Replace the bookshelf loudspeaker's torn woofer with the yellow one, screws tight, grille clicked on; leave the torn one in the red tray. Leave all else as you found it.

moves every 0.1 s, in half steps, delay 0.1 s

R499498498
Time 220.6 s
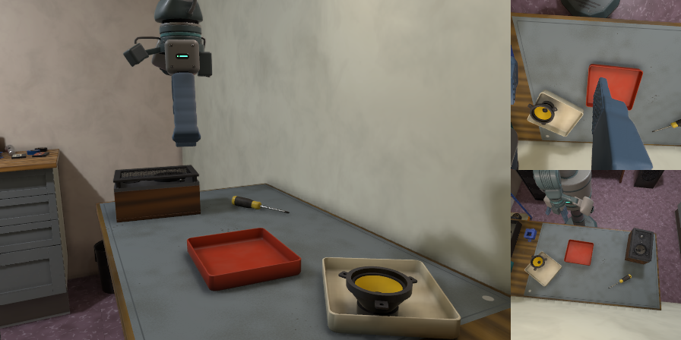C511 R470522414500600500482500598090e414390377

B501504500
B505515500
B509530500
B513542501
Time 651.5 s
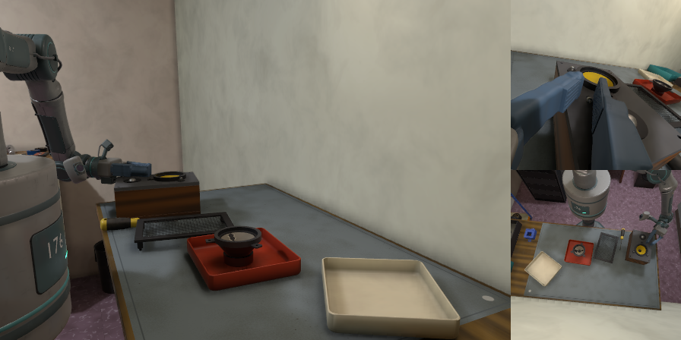C511 R420556545599505485485498401018e366479496

hold
hold
R501496497500500500497
hold
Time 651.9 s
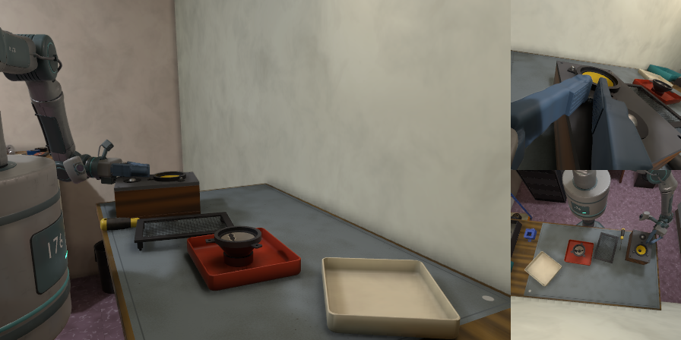C511 R420556545599505485485497401007e366479496

hold
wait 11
R499498498500500500508
hold
hold
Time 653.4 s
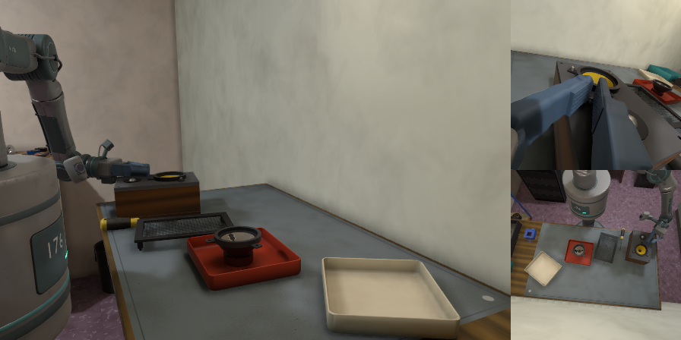C511 R421556545599505485485497401006e366479496

hold
hold
hold
hold
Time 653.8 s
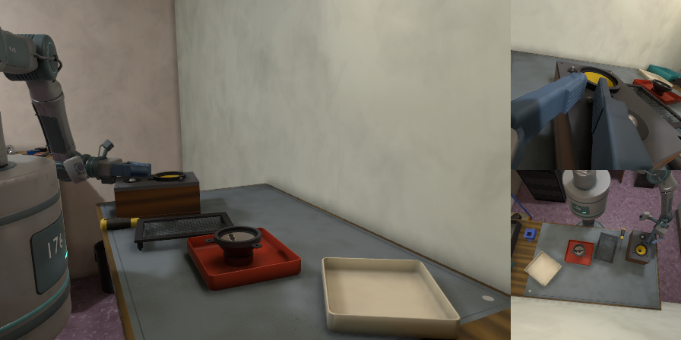C511 R421556545599505485485497401014e366479496

hold
R499496496
hold
R499496496500504500500
R499496496500508500500
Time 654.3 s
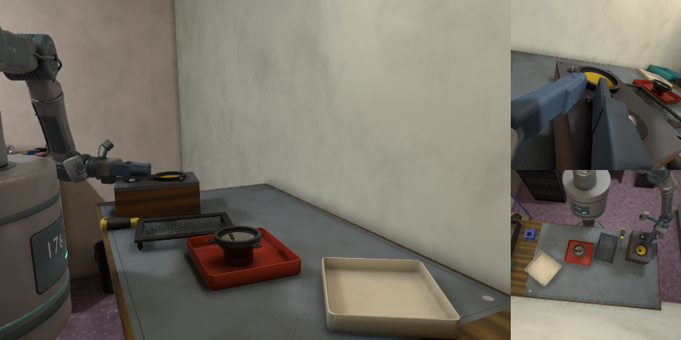C511 R420556545599505485485497401014e366478496

R499498496500512500500
R498498494500516500500
R498496494500518500500
R498496494500518500500
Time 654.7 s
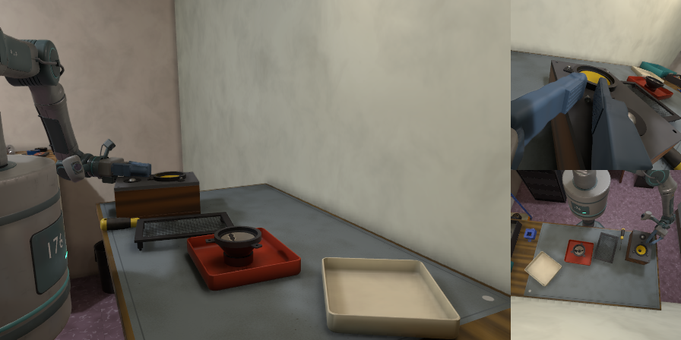C511 R420556544597506476477497403014e367483497

R499498496502516499500
R499498496501516497500
R499496496499512498500
R499498496500508500500
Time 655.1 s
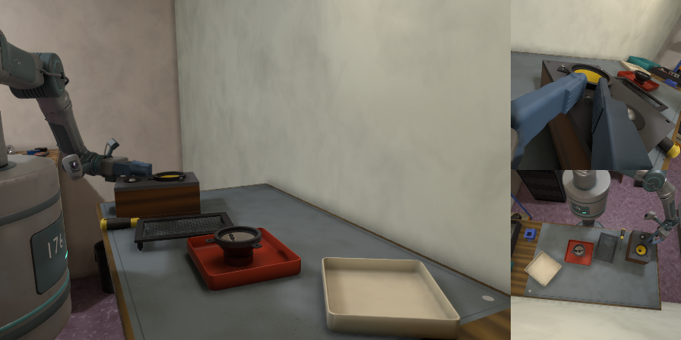C511 R420556544593505464464498407014e370490497

hold
hold
R499498498
hold
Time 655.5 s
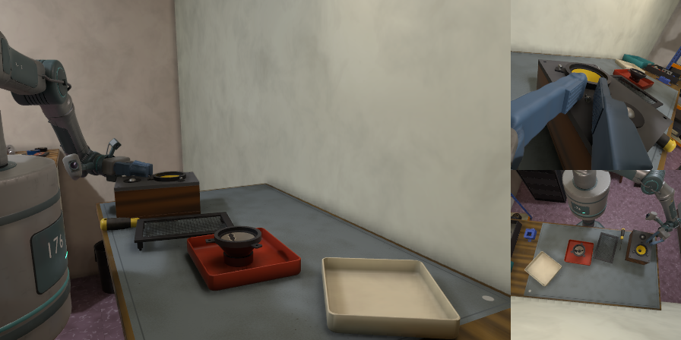C511 R420556544592505460460497408014e370493497

hold
hold
R501498497
hold
R502498499
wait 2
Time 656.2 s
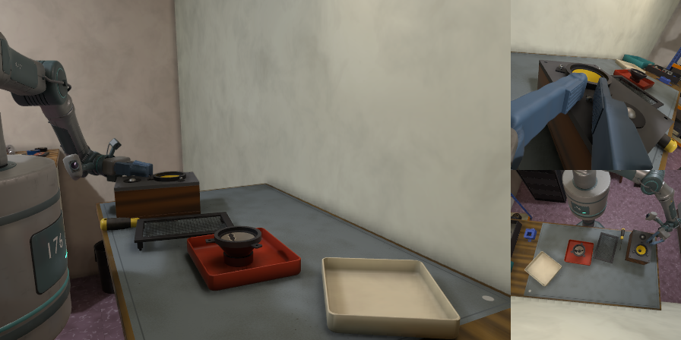C511 R420556544592505460460498408014e370493497

hold
hold
hold
R499498498500500500494
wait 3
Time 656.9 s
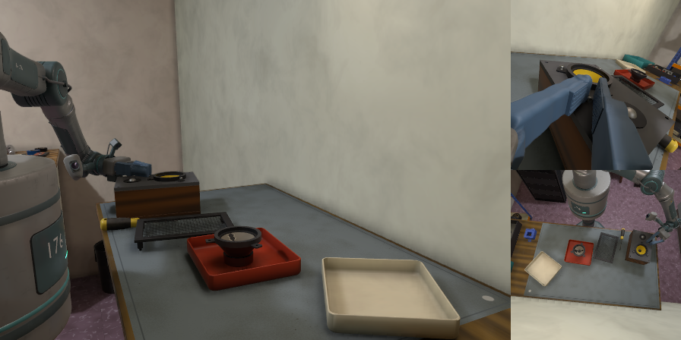C511 R420556544592505460460498408008e370494497

R500498496500500500497
hold
hold
hold
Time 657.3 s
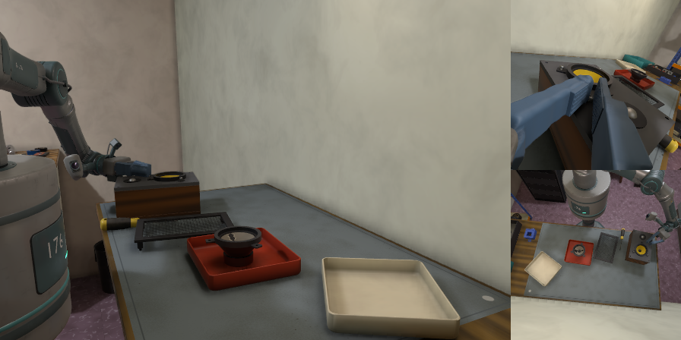C511 R420556544592505460460498408006e371494497

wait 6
R499494496
R499492496
R499486498
R501482497
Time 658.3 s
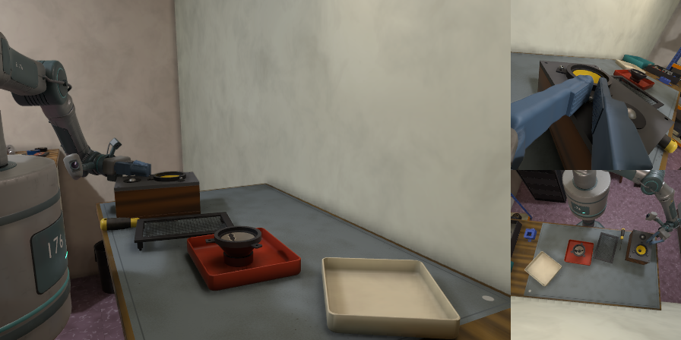C511 R420556544592505460460498408006e370493497

R500472496
R500466496
R501460497
R503460497
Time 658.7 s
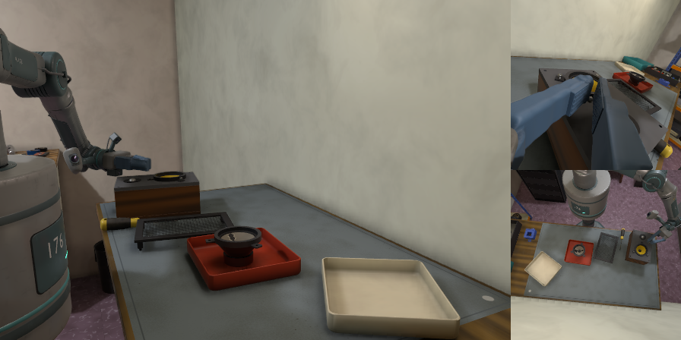C511 R420551544592505461461498408006e371487497

R501464497
R500472496
R499484496
R499492498
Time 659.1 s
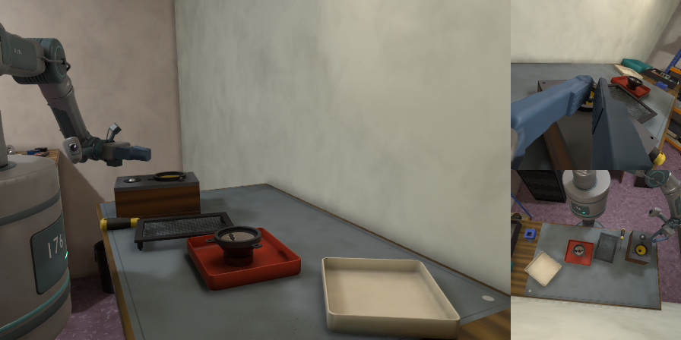C511 R421544544592505460461497408006e371480497

hold
hold
R500498496505504507500
R502500493511506513500
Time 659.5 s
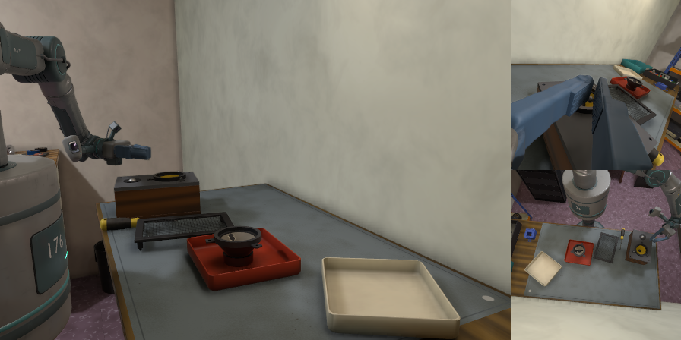C511 R421543544592505460460498408006e371480497

R502502493516510519500
R503504492520512522500
R503506492522514523500
R503504492523516525500
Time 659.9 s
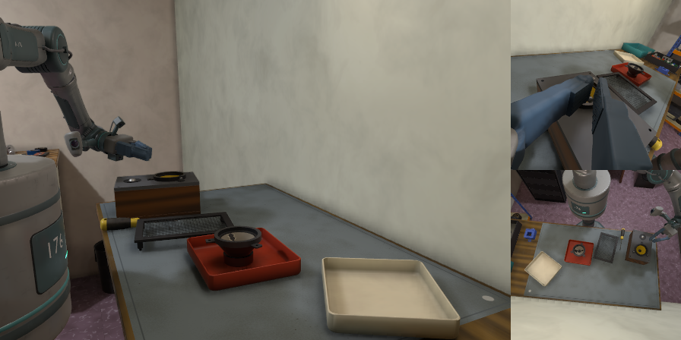C511 R421545543587521456454502411006e373473497

R502504493523518525500
R502504493524518523500
R500504494524520523500
R499504492524520523500
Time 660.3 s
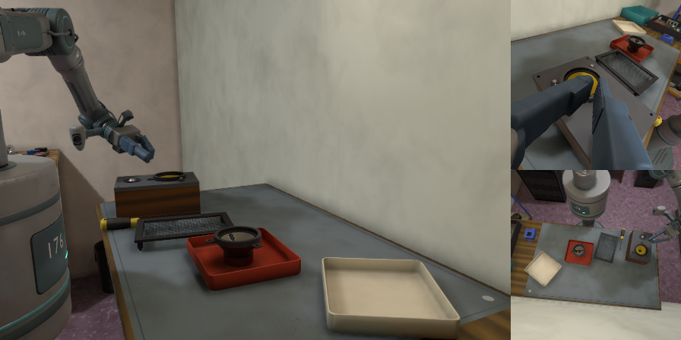C511 R422546542577542452444507417006e378463496

R502504493523522521500
R500502494523522519500
R500502494523524519500
R500502494523524519500
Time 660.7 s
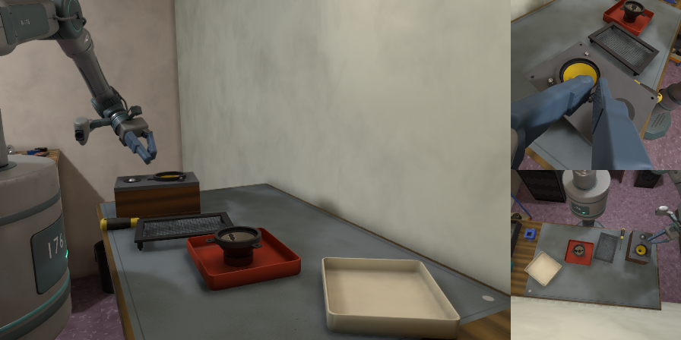C511 R423548541559563450429511430006e384455494

R500502494522526517500
R498502494522526517500
R499502496522526517500
R500500496521528515500
